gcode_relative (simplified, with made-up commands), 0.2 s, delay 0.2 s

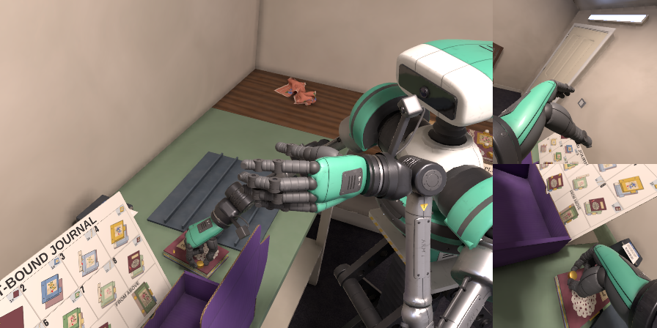R 515 -185 40, 0 0 -100, 100 -1 0, 6, tips 13 32 124, 16 61 125, 7 44 63, -10 41 57, -22 41 52. L 499 179 610, 73 -67 -11, -68 -70 -22, 96, tips 15 12 123, 21 -106 124, 4 -106 125, -13 -107 122, -28 -104 102. Base. Camera 708 705 979, -27 -79 -56, -96 28 6

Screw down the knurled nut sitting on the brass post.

T1 G91 G1 X0.0 Y0.0 Z0.0 A0.0 B0.0 C-0.7 S0.0
T1 M100 (thumb) 1.0 -0.3 0.1
T1 M100 (ring) 0.4 1.7 -0.8
